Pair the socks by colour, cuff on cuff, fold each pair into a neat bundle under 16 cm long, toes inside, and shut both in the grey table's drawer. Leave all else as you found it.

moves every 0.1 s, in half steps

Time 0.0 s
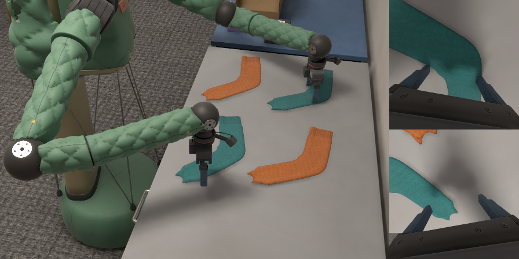C539 R505771529500600500499500400110e384719491 L615784655500600500499500400110e531740749

R497496501 L497496501
E510500
E535499
E569498
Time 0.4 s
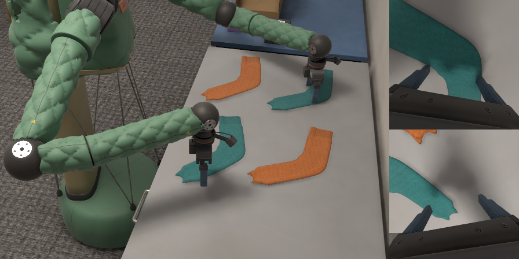C539 R505771529500600500499500400110e384719492 L615784655500600500499500400110e531740749

E602496
E624496
E630495
E616496
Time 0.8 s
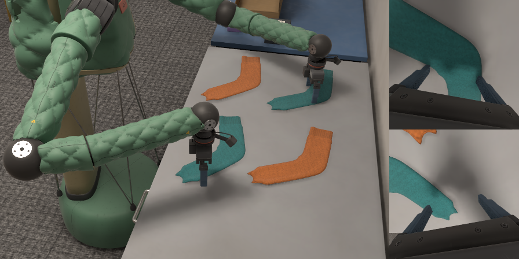C539 R505771529500600500499500400110e384719492 L615784655500600500499500400110e531740749

E586497
hold
hold
hold
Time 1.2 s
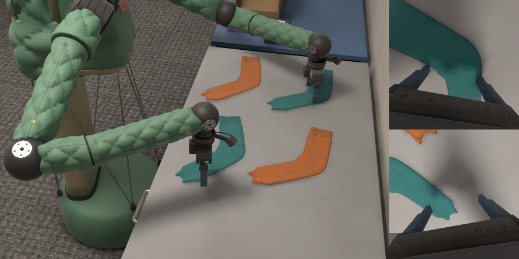C539 R505771529500600500499500400110e384719492 L615784655500600500499500400110e531740749

hold
hold
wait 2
R499492503 L499494503
R499480503e511476496 L499482503e501482487
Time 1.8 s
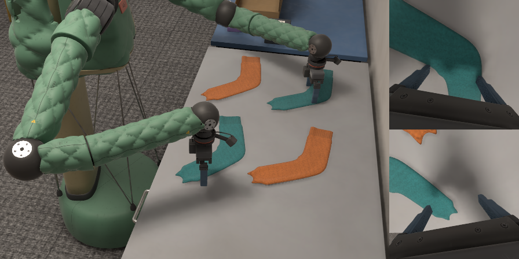C539 R505770529500600500499500400110e384719491 L615784655500600500499500400110e531740749

R499464503e511458496 L499464503e501464487
R496450501e511446496 L498448501e503450486
R496448501e511448496 L496448501e503452486
R496452501e511448496 L496452501e503454486
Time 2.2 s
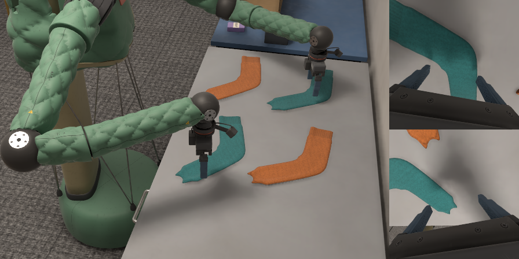C539 R505761529500600500499500400110e384712492 L615774655500600500499500400110e531732750

R499466503e513456495 L499466503e501464485
Le501482485
hold
hold
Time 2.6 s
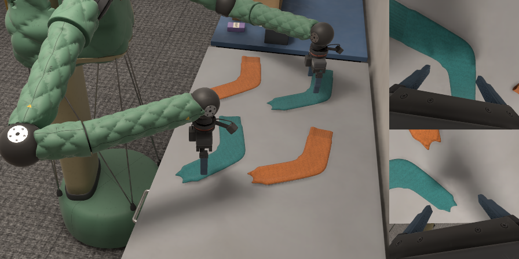C539 R505759529500600500499500400110e384707491 L615772655500600500499500400110e531728749

hold
hold
B499499498
B494493490
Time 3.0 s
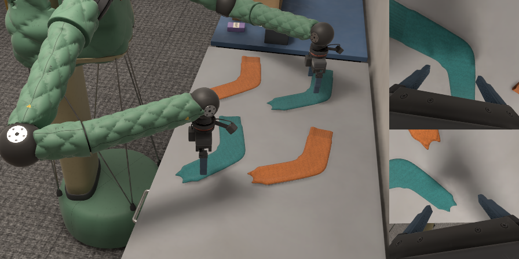C539 R505758529500600500499500400110e384707491 L615772655500600500499500400110e531728749

B486483477
B478473464
B471466453
B466461446
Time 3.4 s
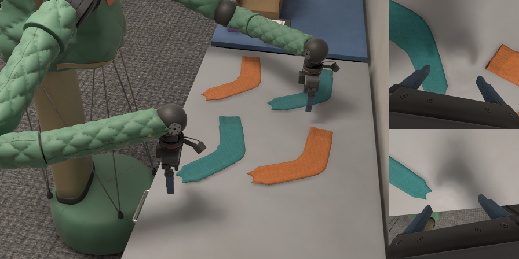C539 R482758510500600500489500401110e357708485 L604772624500600500489500401110e529728726

B465460443
B467462446
L503500510 B472468454
B480476467
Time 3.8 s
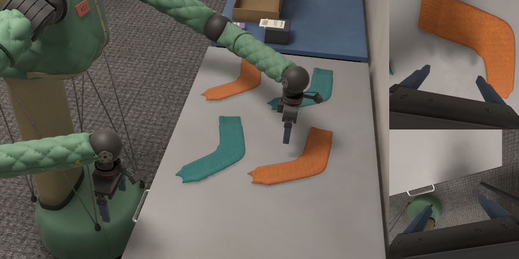C539 R438759482500600500474500403110e316707477 L577771576500600500474501403110e521728692

B489487481
hold
hold
hold
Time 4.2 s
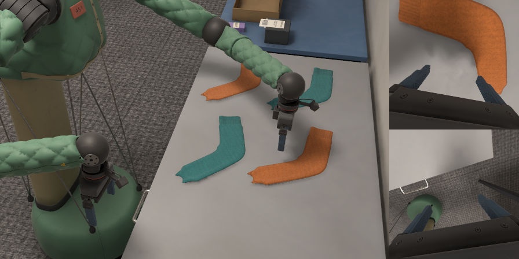C539 R434758480500600500472500404110e308706475 L574772571500600500472500404110e518728684

hold
hold
hold
hold
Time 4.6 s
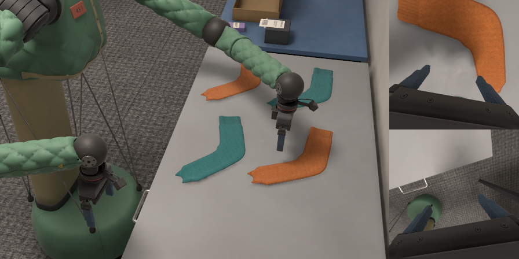C539 R433759479500600500472500404110e306707476 L573771570500600500472500404110e518728684

hold
R521480514514500495500 L509496508
R542462526530500487500 L518492514500502500500
R567444539546500481500 L524490519
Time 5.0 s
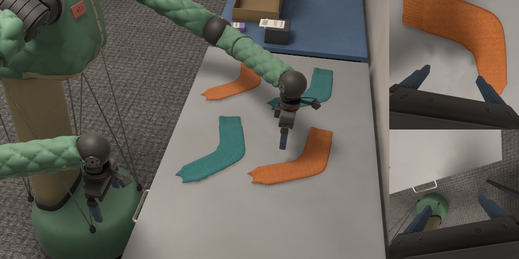C539 R439754483505599514472515405110e309708475 L576771572500600500471500404110e519727685

R582434548554502479500 L527490519
R592428556560504483500 L531490521
R592428556558508487500 L535488523500502500500
R587436552551508494500e579460455 L534490525
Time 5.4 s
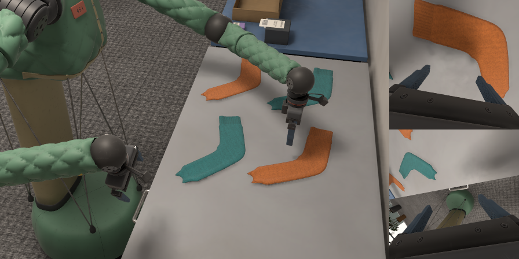C539 R458741493516585550472553420110e321708470 L583770576500600500470500405110e520725686

R581444551546508498500e575416446 L534488525499502498497
R567456545537508502500e569390445 L527490522
R543470530524508505500e552420463 L520492517
R530478523516506505500e544488485 L514494512
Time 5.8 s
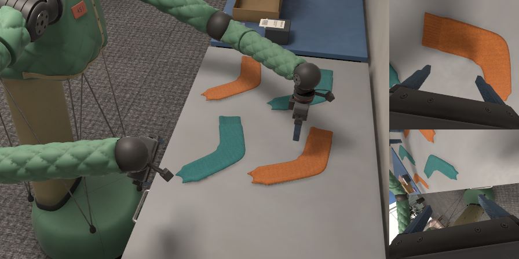C539 R470733501517572568467569435110e333692461 L588769579500600500469500405107e522723688

R526480521515506506500e543546500 L513492510
R527482519515506506500e547580509 L511492512500502500500
R533482523516506508500e556606518 L514494512500502500487
R546480531517506512500e579628525 L518494514
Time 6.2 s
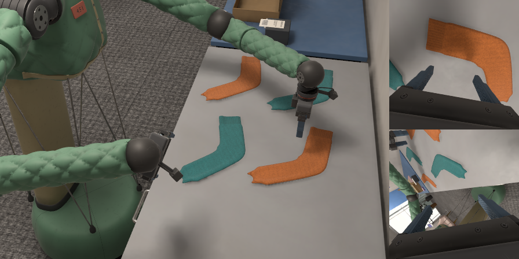C539 R477730505516565574460573445110e341702462 L591768581500600500469500405094e522722688

R556476538519506518500e595616526 L522492516
R563476543521508522500e603592523 L524490519500500500487
R571478547519510528500e614580524 L527490519
R574482552517510535500e628570526 L528490521500502500487
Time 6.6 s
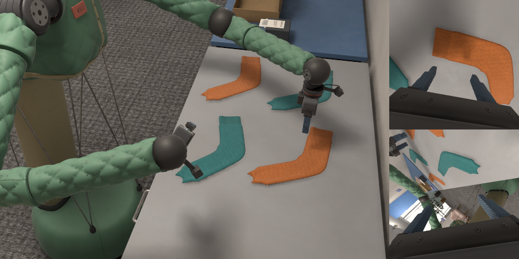C539 R491726514509557582444571457110e359720467 L597767585500600500469500405071e523720689

R583486557512512546500e642554525 L534488525
R586496558506512551500 L535488526
R589506558498512557494 L538488527498502501487
R588512556489514558500 L538488527
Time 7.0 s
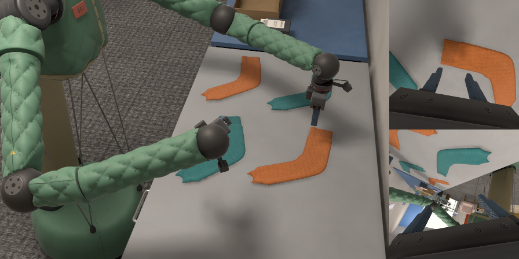C539 R507726524497555583421550464110e386728472 L604766589500600500467500405055e525716689

R585522556481514557481 L535488526499502498487
R583532553472514556500 L533488523
R582542548464514552488 L530488523500502500490
R580550542454516545500 L527490519
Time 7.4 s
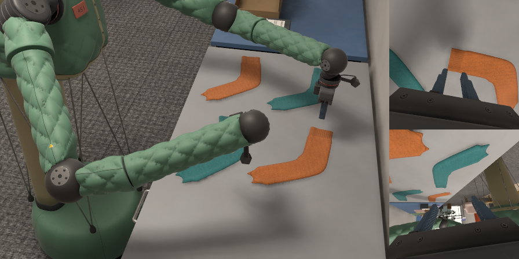C539 R527734536478567571405503468079e413726478 L612764594499600500466500406032e526713689

R577560539445514534488e623462537 L524492519
R575566533440512520500e613430523 L520492517
R573570523436508505487e599424518 L512492513499502498500
R566570508438502487500e575452523 L505494506
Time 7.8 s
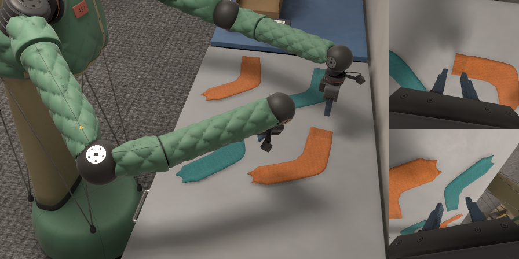C539 R542749542473588539404480479054e434714483 L616763597500600499465499406032e527711689

R558568501441494475488e556482528
R550560497449488466500e536494521
R540548493458486464494
R528534491469484469500 L497496502
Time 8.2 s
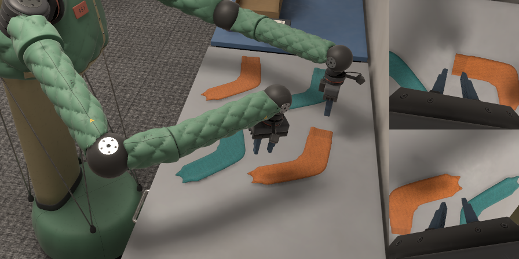C539 R552761540493600506403495476036e440710485 L616763597500600500465500406032e527711689

R516518495480488477500
hold
hold
hold
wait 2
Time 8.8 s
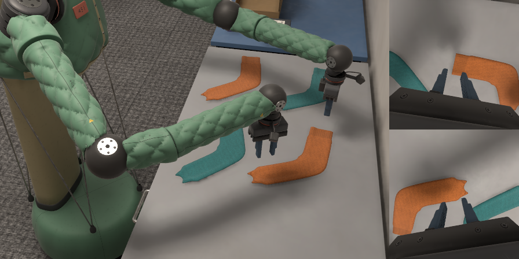C539 R554763540500600501404500473036e440710485 L616763597500600500465500406032e527711689

hold
R497494502 L496494501
R495494504 L494492502
hold
R497496502
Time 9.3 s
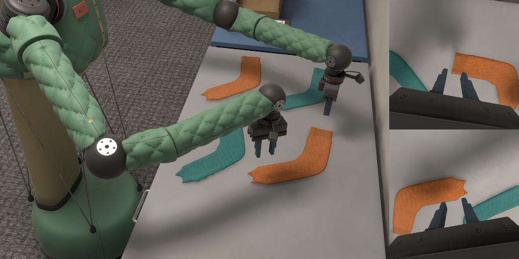C539 R553762540500600501404500473036e439710484 L615762597500600500465500406032e527711689

hold
L498498501
R494518495 L495520496
R485546486498502501500 L493548490
R478572481 L490574487e487514447
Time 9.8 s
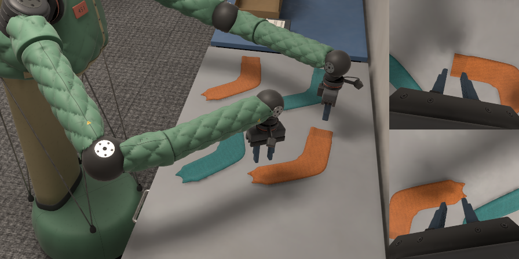C539 R552769538499600500404499473036e438712484 L615769595500600500465499406032e526713688

R480580483499504498500 L492578486502498499500
R487572490499504498500 L492568493
R493554498 L494552499
R498526504e512510513 L497528502
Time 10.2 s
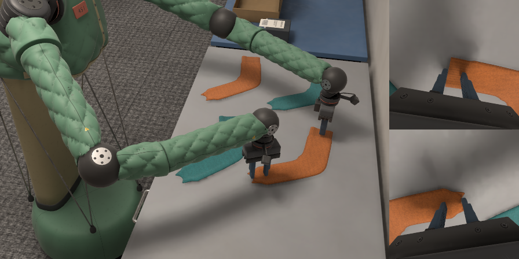C539 R550782536500600500403500475036e434718485 L614783594500600501466501406032e524717684

R497510502
hold
hold
L498496501
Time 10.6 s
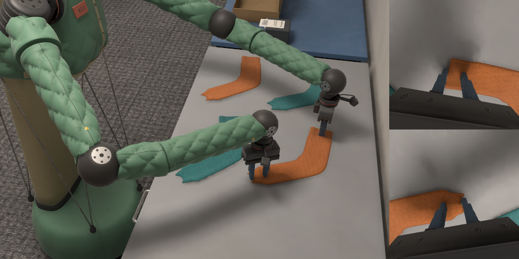C539 R550783536500600500403500475036e434717484 L614783594500600500466501406032e523718683

R500500503 L498500501
R500506503 L498504501
R498508504 L497508502
R498496501 L495496504
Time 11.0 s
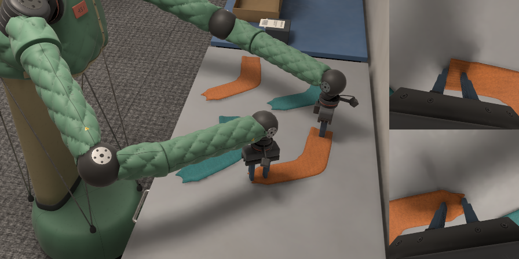C539 R550784536500600500403500475036e434718485 L614784593500600500466500406032e523718683

L497496502
R498496501
hold
hold
hold
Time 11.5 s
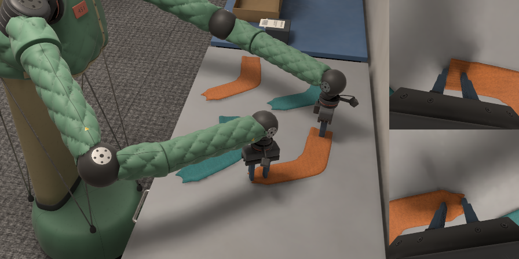C539 R550784536500600500403500475036e434718485 L614784593500600500466500406032e523718683

hold
R498498501 L498498501
R498500501500502500490 L497500500500500500490
R504500502500502500490 L494500495
R511500504500500500490 L493500490500500500490
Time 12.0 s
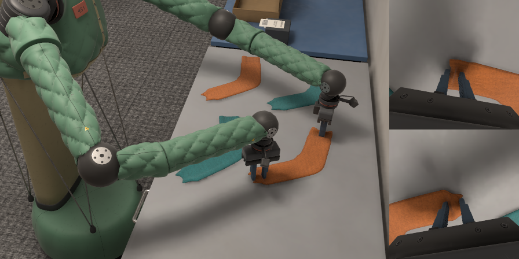C539 R550784536500600500403500476026e434718485 L613784592500600500466500406022e523718682

R515500506500500500490 L493500490500500500490
R515500506498500501490 L493500490500500500490
R512500506498500501492 L494500492500500500494
R509500506500500500493 L494500492500500500494
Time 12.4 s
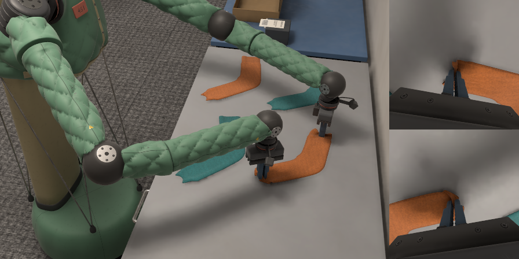C539 R553784537500600499403499476005e437718487 L613784590500600500466500406004e523718680

R505500504500500500495
hold
hold
hold
R500478503 L497476500
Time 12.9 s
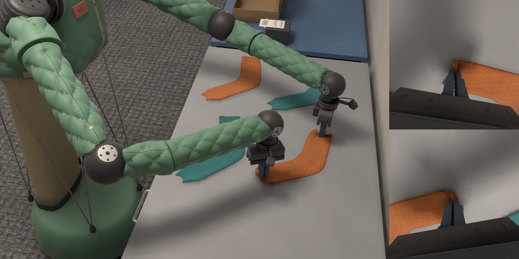C539 R554784537500600500403499476003e437718487 L613784590500600501466501406004e522718679

R500454503 L497448502
R499426506 L494416509
R495410514e518470497 L490398523
R488410534500498500500 L482404549500498500500
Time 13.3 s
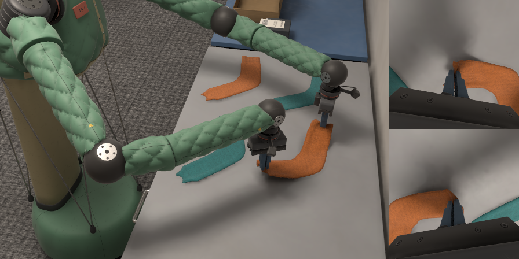C539 R554772537500600500403500476003e438714485 L612770591500600501466501406004e525715685

R482418556500494500500 L472424576500496500500e513494573
R478442580500492500500 L466456598498494501500
R476466594500494500500 L464482608500494503500
R473486603500494500500 L460498616500494503500
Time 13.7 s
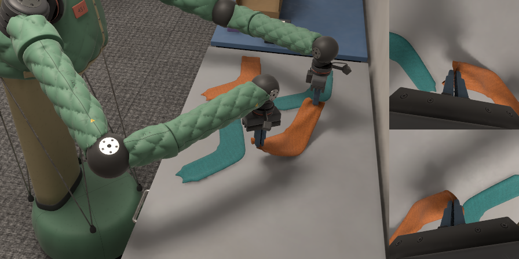C539 R549760552500600499404500472003e441712486 L605760609501600500469500405004e526717707

R472494602500492500500e535516533 L459498614501494502500
R470496600501492502500e537516535 L459498614501494502500
R469496604501492502500e537520539 L459498614500492500500
R470498603500494500500e538524544 L459500614498492501500
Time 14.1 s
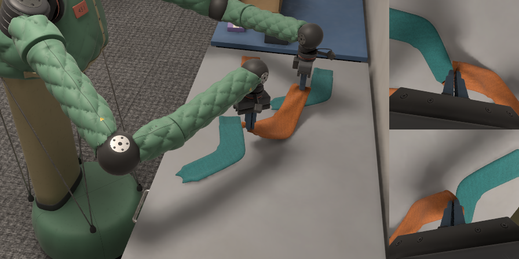C539 R543759572500600500406500467003e446715492 L597759631501600500473500404004e520723731

R471498605500494500500e539522545 L460500616500494503500
R470498603500492500500e541520547 L460500616501494502500
R470498603500492500500e542518549 L460500613501494502500
R470498600500492500500 L460500610500494500500
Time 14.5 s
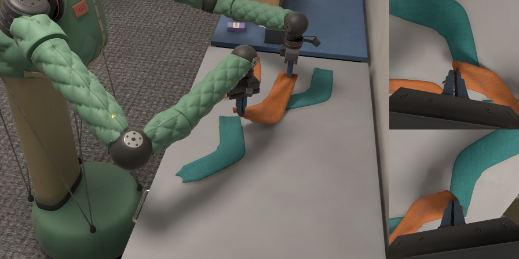C539 R537759593500600499407500462003e453718500 L589760654500600500478500403004e512724754

R470498600501494502500 L459498611500492500500e458494594
R469498601503494500500 L459498611501492502500e457488593
R469498601502492499500 L459496611501494502500
R470498600500492500500 L458498610498494501500
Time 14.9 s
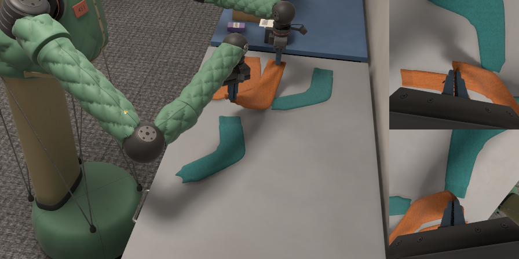C539 R531760614500600500409500458003e461722511 L580760677500600500482500402004e502722775

R469500601500492500500 L459498611500494500500
R469506601500492500500e539518568 L459502611500494500500
R470512596502494499500e536518571 L460508606501494502500
R473518591502494499500e531520567 L460516603501494502500
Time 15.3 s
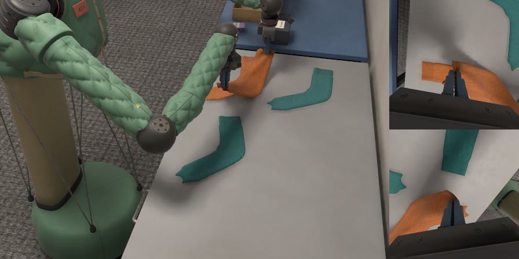C539 R525761635500600500412500453003e468726524 L572761700500600500487500401004e489716795

R474524582 L464524595500496500500
R478524567 L470526580500496500500
R485520549 L478522557
R489512526 L487512530
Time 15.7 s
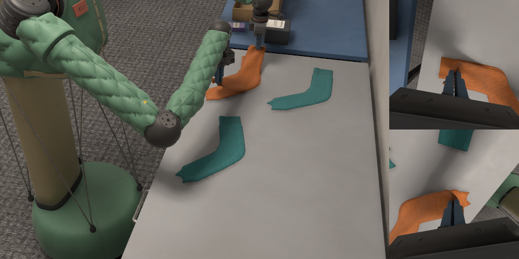C539 R521766650500600500412500452003e472731535 L566766717500600500489500401004e478710807

L494504509
R499498498
hold
hold
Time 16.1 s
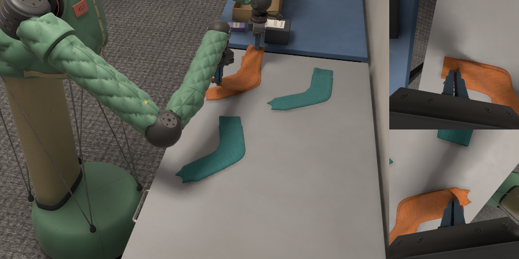C539 R521767651500600500412500452003e472731536 L565767718500600500489500401004e476710808

hold
R499496498
hold
hold
hold
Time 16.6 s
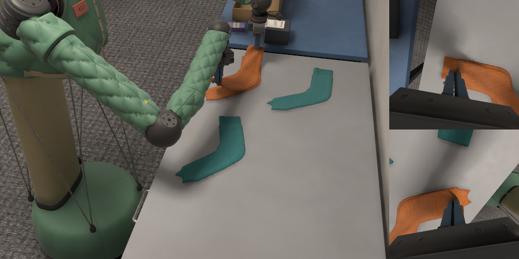C539 R521767651500600500412500452003e472731536 L565767718500600500489500401004e476710808

R493522500 L493518500
R487546502 L486542501
R482558506498498501500 L482556503
R480556507e490522510 L481554504
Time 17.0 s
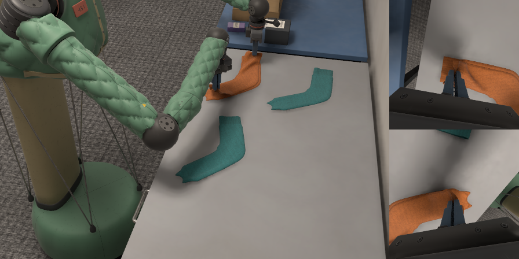C539 R518776652500600500413499451003e469735537 L563776719500600500489500401004e475712809

R483546508e493516510 L483544508
R485538506500500500515e492516509 L486536508500500500512
R480522500 L491518512
R477508493502500499533 L495506516500500500524
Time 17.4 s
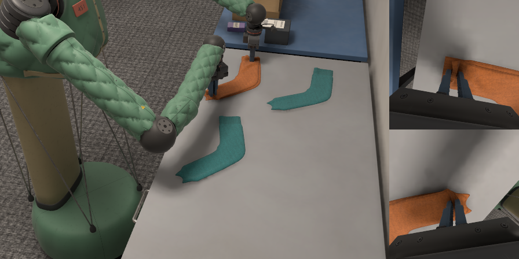C539 R515783653500600499413499451017e467738537 L561783721499600500489500401026e473713810

R480496487 L499496518
R482496489 L499496516
L500496510
R493498498
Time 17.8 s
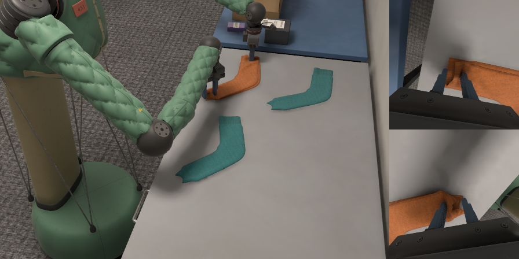C539 R513783651500600500413500451036e465739534 L561783724499600500489500401032e471711811

L500496500
hold
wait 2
R499472498 L499466498
R502444499 L503436498
